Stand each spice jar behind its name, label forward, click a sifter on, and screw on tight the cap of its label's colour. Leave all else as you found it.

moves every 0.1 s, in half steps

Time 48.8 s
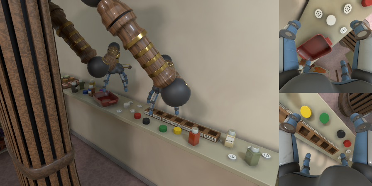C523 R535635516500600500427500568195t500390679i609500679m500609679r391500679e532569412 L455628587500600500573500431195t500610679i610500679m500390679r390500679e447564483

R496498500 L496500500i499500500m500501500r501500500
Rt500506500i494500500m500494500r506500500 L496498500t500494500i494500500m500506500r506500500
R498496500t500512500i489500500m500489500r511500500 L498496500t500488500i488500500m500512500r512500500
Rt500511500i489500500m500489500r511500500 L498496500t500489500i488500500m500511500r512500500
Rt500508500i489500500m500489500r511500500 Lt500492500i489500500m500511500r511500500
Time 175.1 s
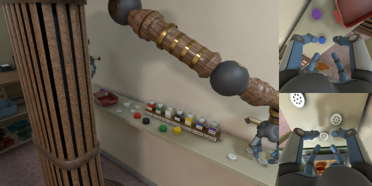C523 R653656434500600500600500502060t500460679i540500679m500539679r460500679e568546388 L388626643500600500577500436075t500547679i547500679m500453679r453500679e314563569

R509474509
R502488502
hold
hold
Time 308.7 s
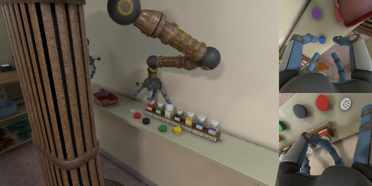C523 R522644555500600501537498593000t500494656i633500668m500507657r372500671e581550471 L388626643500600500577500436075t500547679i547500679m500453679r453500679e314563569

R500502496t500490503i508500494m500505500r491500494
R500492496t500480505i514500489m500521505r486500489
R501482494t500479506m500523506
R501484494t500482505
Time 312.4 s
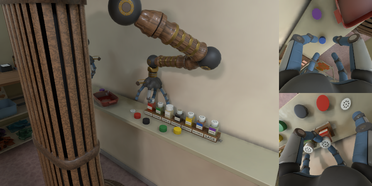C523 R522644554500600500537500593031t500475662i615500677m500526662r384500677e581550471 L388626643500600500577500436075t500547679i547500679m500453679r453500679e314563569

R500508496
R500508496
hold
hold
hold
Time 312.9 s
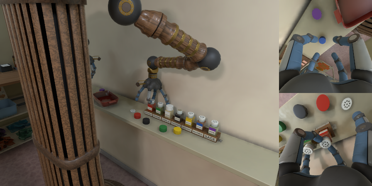C523 R522645554500600500537500593031t500475662i615500677m500526662r384500677e580551471 L388626643500600500577500436075t500547679i547500679m500453679r453500679e314563569

Rt500507496m500490494
Rt500502499m500496498
R500494498t500499500m500501500
R498492498t500499500m500501500
R494486497500502500500t500498499m500501499
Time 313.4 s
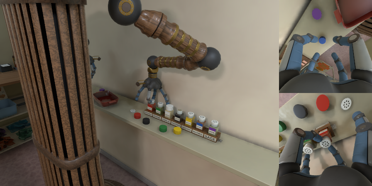C523 R522644554500600500537500593035t500473663i615500677m500528663r384500677e580551471 L388626643500600500577500436075t500547679i547500679m500453679r453500679e314563569

R484480500500506500500t500498499m500502499
R459478505500512500500t500494500i507500497m500506500r493500496
R432478512500518500500i517500491r483500491e474518543
R409486519500522500500i520500488m500504501r483500490e461530558
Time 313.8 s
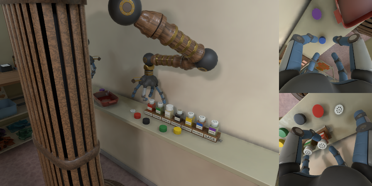C523 R513640556500600500545500589044t500468663i623500674m500532662r376501673e578553476 L388626643500600500577500436075t500547679i547500679m500453679r453500679e314563569

R397500521500526500500i516500489r487499492e446544562
R401522518500526500500t500499500i514500489r485500489e441552555
R418542514502522500500i510500492e442550541
R447560507502514500500r492500493e453544520
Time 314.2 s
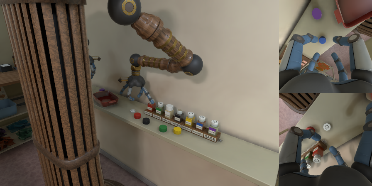C523 R492644561500600500561500579047t500466663i642500660m500533663r357500661e565563488 L388626643500600500577500436075t500547679i547500679m500453679r453500679e314563569

R471568503502508500500i504500497e465534506
R490552499
R499528496r496500496
R500512496
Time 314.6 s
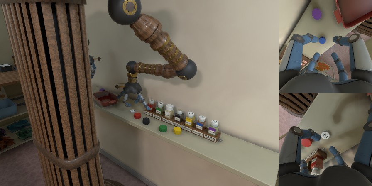C523 R488656562501600500564500577047t500466663i646500657m500533663r357500661e560569488 L388626643500600500577500436075t500547679i547500679m500453679r453500679e314563569

R500502498
hold
hold
hold
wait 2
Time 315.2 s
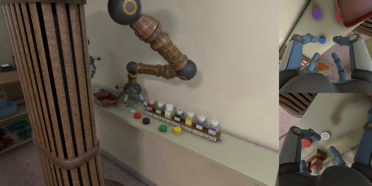C523 R488656562500600500564499577047t500466663i646500657m500533663r357500660e560569488 L388626643500600500577500436075t500547679i547500679m500453679r453500679e314563569

R500508498
R500518496
R500528496
R502536496
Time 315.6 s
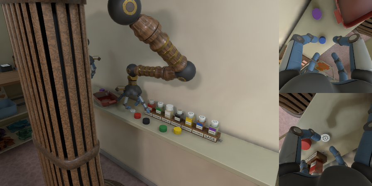C523 R488661562500600500564500577047t500466663i646500657m500533663r357500660e559570488 L388626643500600500577500436075t500547679i547500679m500453679r453500679e314563569

R500542496
R500540498e490510503
R500530498e491506505
R500520498e494504503
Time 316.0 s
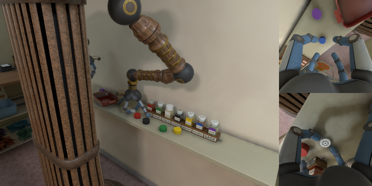C523 R488669562500600500564500577047t500466663i646500657m500533663r357500660e557573487 L388626643500600500577500436075t500547679i547500679m500453679r453500679e314563569

R500510496
hold
hold
R500500496t500502501m500498501r497500497
R500498498t500507501m500492501
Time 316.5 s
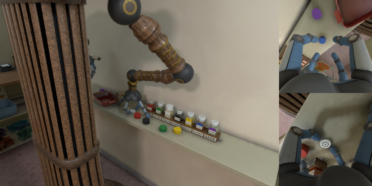C523 R488670562500600500564500577046t500467662i646500657m500533662r357500660e556573487 L388626643500600500577500436075t500547679i547500679m500453679r453500679e314563569

Rt500511501m500489501
Rt500509500m500489500
R500500496t500500499m500499499
Rt500501497i497500503m500496496r498500498
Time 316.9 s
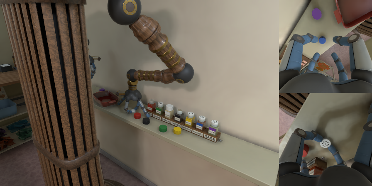C523 R488669562500600501564499577033t500474664i646500657m500527664r358500661e557573487 L388626643500600500577500436075t500547679i547500679m500453679r453500679e314563569

Rt500503496i493500506m500494494r502500502
Ri493500506m500494496r506500505
Rt500504498i492500506r508500506
Ri492500506m500495498r509500506
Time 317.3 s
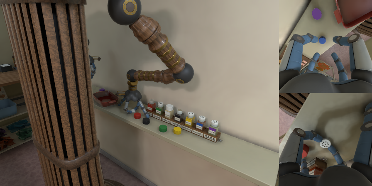C523 R488670562500600500564499577033t500474662i639500663m500526662r361500664e556573487 L388626643500600500577500436075t500547679i547500679m500453679r453500679e314563569

R500498498i492500506r508500506
R500492498i492500506r508500506
R500480498
R502452496i492500505
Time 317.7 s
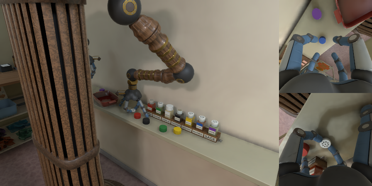C523 R488668562500600500564499577033t500474662i632500669m500526663r369500670e557572487 L388626643500600500577500436075t500547679i547500679m500453679r453500679e314563569

R505424495i492500505e524474505
R518410486500498500500e536464498
R537408476500494500500i494500503e546458486
R561410465498492500500e559450465
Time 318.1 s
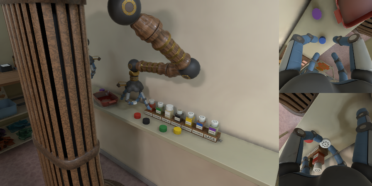C523 R492649559500600501562499578033t500474662i624500674m500526663r371500671e565565485 L388626643500600500577500436075t500547679i547500679m500453679r453500679e314563569

R580414454498490500500i497500502e565444448
R591434447498488500500i496500502e565444433
R598458444498488500500e560446423
R598480444498488500500i499500500e551450418
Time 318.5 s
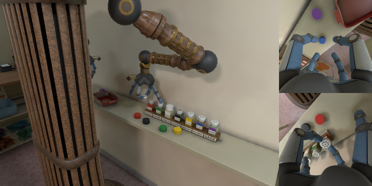C523 R512635549500600501555499583033t500474662i618500676m500526663r371500671e579553470 L388626643500600500577500436075t500547679i547500679m500453679r453500679e314563569

R598494444498488500500i499500500e543454415
R598500444498488500500e535456416
R596500443498488500500i497500501e530452417
R596500443500488500500e524450418
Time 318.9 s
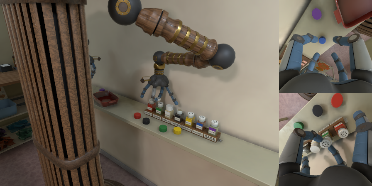C523 R533634536500600501547499588033t500474662i617500677m500526663r371500671e588542450 L388626643500600500577500436075t500547679i547500679m500453679r453500679e314563569

R597500446500488500500e520452420
R595502445498488500500e515454427
R591504447500488500500e508458433
R580512454500490500500
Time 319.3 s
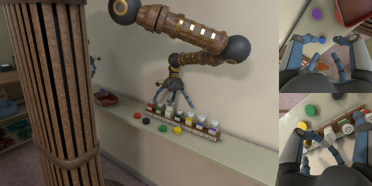C523 R554635525500600501538499592033t500474662i616500677m500526663r371500671e591532432 L388626643500600500577500436075t500547679i547500679m500453679r453500679e314563569

R563520461500492500500
R539518477
R518510488
R505504495498500498500
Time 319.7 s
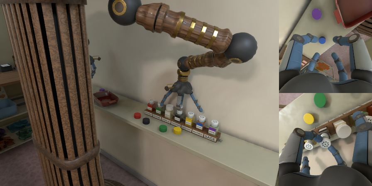C523 R564638519499600501535499594033t500474662i616500677m500526663r371500671e590530425 L388626643500600500577500436075t500547679i547500679m500453679r453500679e314563569

hold
hold
hold
hold
hold
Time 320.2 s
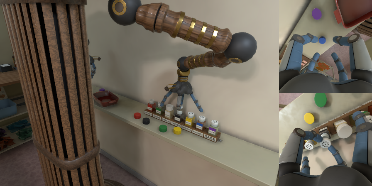C523 R564639519500600500535500594033t500474662i616500677m500526663r371500671e590530425 L388626643500600500577500436075t500547679i547500679m500453679r453500679e314563569

hold
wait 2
R500504496
R500508496
R500512496
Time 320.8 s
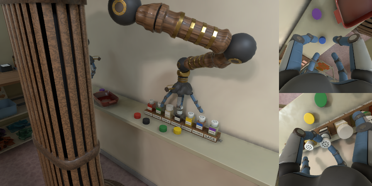C523 R564640519500600500535500594033t500474662i616500677m500526663r371500671e590531425 L388626643500600500577500436075t500547679i547500679m500453679r453500679e314563569

R500516498
R500518498
R500516498
R500512498
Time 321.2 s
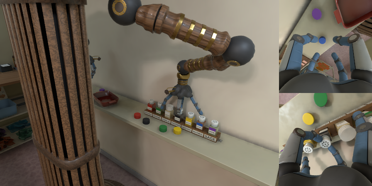C523 R565644519500600500534500594033t500474662i616500677m500526663r371500671e589533426 L388626643500600500577500436075t500547679i547500679m500453679r453500679e314563569

R498508498
R498504498
hold
hold
R500502498t500502499m499497498
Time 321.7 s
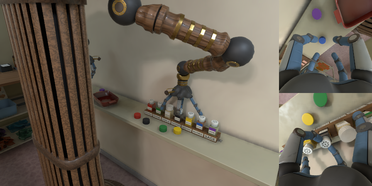C523 R564645519500600500535500594033t500474662i616500677m500526663r371500671e589534426 L388626643500600500577500436075t500547679i547500679m500453679r453500679e314563569

Rt500499500m500499500
R500494498m500501500
R500488496t500498500m500502500e504488502
R499482496m500502500e506484501
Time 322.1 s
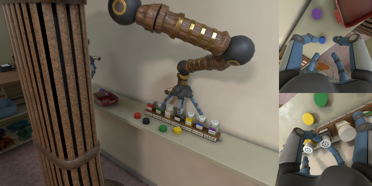C523 R565643519500600500535500594037t500472662i616500677m500528663r371500671e589533426 L388626643500600500577500436075t500547679i547500679m500453679r453500679e314563569

R498478498
R500486498i506500497m500501500r497500498
R500494498t500499500i516500491m500501500r492500494
Ri520500488r493500495
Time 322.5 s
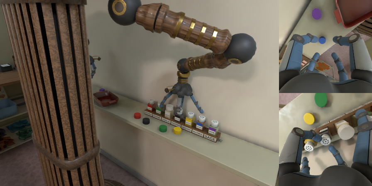C523 R564641519500600500535500594039t500471662i626500672m500529663r367500669e590531425 L388626643500600500577500436075t500547679i547500679m500453679r453500679e314563569

Ri520500487r495500496
Rt500502500i517500488m500497500r488500490
R500500498t500505500m500495500
R500502498m500495500r490500491
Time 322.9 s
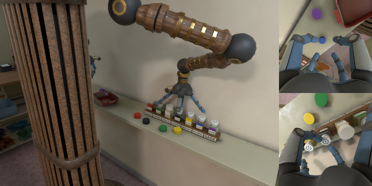C523 R565641519500600500535500594033t500474662i646500658m500526663r359500662e590531425 L388626643500600500577500436075t500547679i547500679m500453679r453500679e314563569

Rt500504501m500495500
Rt500504501m500495500
R498500498t500504500m500495500
Rt500505500m500495500
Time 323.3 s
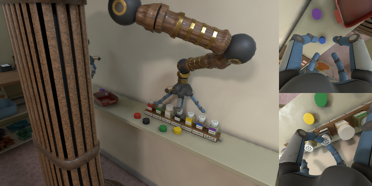C523 R564641519500600500535500594022t500479663i646500657m500520663r359500662e590531425 L388626643500600500577500436075t500547679i547500679m500453679r453500679e314563569

Rt500505500m500495500
R500500498t500505500m500495500
Rt500505500m500495500
Rt500505500m500495500
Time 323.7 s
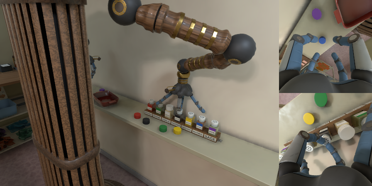C523 R565642519500600500535500594009t500486663i646500657m500514663r359500662e590531425 L388626643500600500577500436075t500547679i547500679m500453679r453500679e314563569

R498504498t500505500m500494500
R498510498t500505500m500494500
R500520498t500505500m500494500
R500530496t500502500m500499500
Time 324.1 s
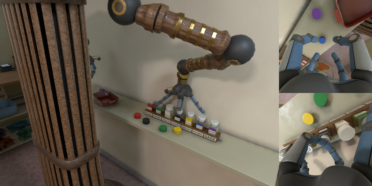C523 R564643519500600500534499594000t500492661i646500657m500507661r359500662e590532426 L388626643500600500577500436075t500547679i547500679m500453679r453500679e314563569

R500534496t500506496i498500502m500489492r497500497
R500538496t500514489i494500505m500478481r501500500
Rt500519484i491500507m500470472r504500503
R501534494i492500506r505500504
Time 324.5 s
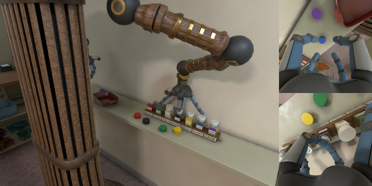C523 R564644519501600501534499594000t500494657i639500664m500506657r366500667e589533426 L388626643500600500577500436075t500547679i547500679m500453679r453500679e314563569

Rt500518487i492500506m500472475r504500503
Ri492500506r502500502
R499530494t500491506i510500492m500509506r490500492
R499518494t500486506m500517507r490500492
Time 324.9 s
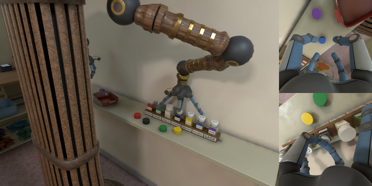C523 R564644519501600501534499594000t500493656i639500664m500507656r365500667e589533426 L388626643500600500577500436075t500547679i547500679m500453679r453500679e314563569

R499504494t500480507m500521507
R501490494t500477507m500528508r494500495
R499484494t500478507m500526507
R497488496t500486504m500519504r495500496
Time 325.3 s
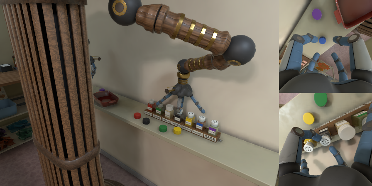C523 R565642519500600500534500594049t500467664i646500658m500535664r359500662e590532425 L388626643500600500577500436075t500547679i547500679m500453679r453500679e314563569

R498492498t500498500m500501500r495500496
Rt500504499m500494499r495500496
R500500498t500505499m500492499
Rm500495499
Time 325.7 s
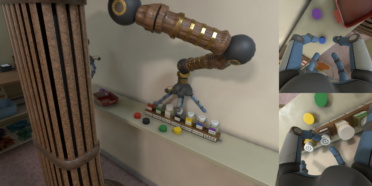C523 R564641519500600500535500594043t500469663i646500658m500532664r355500658e590532425 L388626643500600500577500436075t500547679i547500679m500453679r453500679e314563569

R500502498
R498506498e501498506
R498512498
R500514498
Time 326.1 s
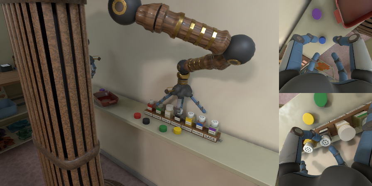C523 R564643519500600500534500594041t500470663i646500658m500530663r354500658e590532426 L388626643500600500577500436075t500547679i547500679m500453679r453500679e314562569

R500514496
hold
R498502498
hold
hold
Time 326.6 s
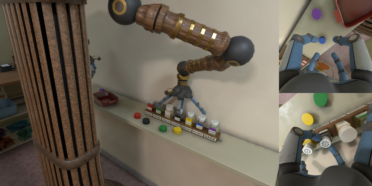C523 R564645519500600500535500594041t500470663i646500658m500530663r354500658e589533426 L388626643500600500577500436075t500547679i547500679m500453679r453500679e314562569

Rt500499500m500497500
R500502498t500504500m500491500
Rt500508500m500490500
Rt500506500m500498500
R499500496t500502498m500496497
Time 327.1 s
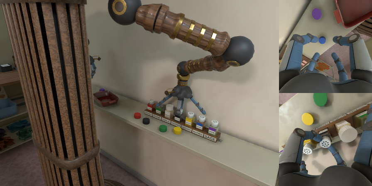C523 R565645519500600500535500594033t500473664i646500658m500526665r354500658e589533426 L388626643500600500577500436075t500547679i547500679m500453679r453500679e314562569

Rt500505495i496500504m500490492r505500504
R498498498t500508493i493500506m500484489r507500506
R500494498t500509494i492500506m500484490r508500506
R500488498t500509494i492500506r508500506
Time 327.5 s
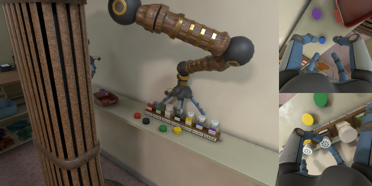C523 R564645519500600500535500594031t500473663i639500663m500524662r360500663e589533426 L388626643500600500577500436075t500547679i547500679m500453679r453500679e314562569

R500488498i492500506r508500506
R498492498i492500505r508500505
R498494498i492500505r508500505
R500496498i492500505r508500505
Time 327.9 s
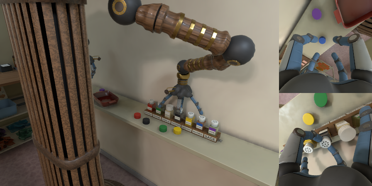C523 R564643519500600500535500594031t500473663i629500670m500524662r371500670e590532426 L388626643500600500577500436075t500547679i547500679m500453679r453500679e314562569

Ri492500505r508500505
Ri491500505r509500505
hold
hold
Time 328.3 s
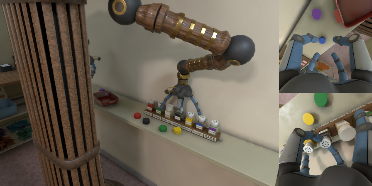C523 R565643519500600500535500594031t500473663i620500676m500524662r380500675e590532426 L388626643500600500577500436075t500547679i547500679m500453679r453500679e314562569

Ri497500501r504500501
hold
hold
R498504498i499500500
R498508498
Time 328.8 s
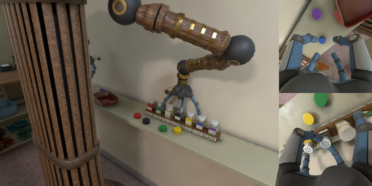C523 R564644519500600500535500594031t500473663i616500677m500524662r384500677e589533426 L388626643500600500577500436075t500547679i547500679m500453679r453500679e314562569

R500510498
R500508498
R498504498
hold
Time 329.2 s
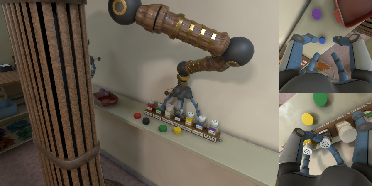C523 R564645519500600500535500594031t500473662i616500677m500524662r384500677e589534426 L388626643500600500577500436075t500547679i547500679m500453679r453500679e314562569

hold
Rt500505497m500492496
R500498498t500500501m500499500
R500496498t500499500m500501500
R498492498t500498499m500501499
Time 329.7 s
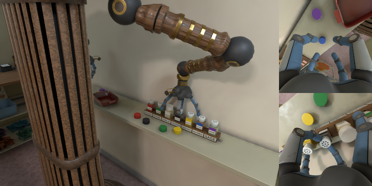C523 R564645519500600500534500594035t500472663i616500677m500526663r384500676e589534426 L388626643500600500577500436075t500547679i547500679m500453679r453500679e314562569

R498482498t500498499m500501499
R499468494t500498499i502500499m500503499r498500499
R496450481t500494503i514500493m500509503r487500494e508466483
R492438469t500490509i521500489m500513509r483500491e508456471
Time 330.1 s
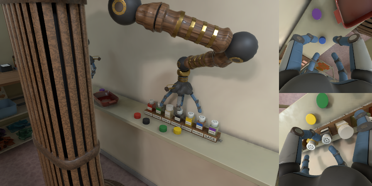C523 R564636516500600500535499594045t500467664i624500673m500532664r377500673e590529423 L388626643500600500577500436075t500547679i547500679m500453679r453500679e314563569

R490456465t500493507i520500488r480500488
R492482469t500496505i513500490r483500488
R496496483t500499501i505500496r488500491
Rt500498501i505500496r493500494
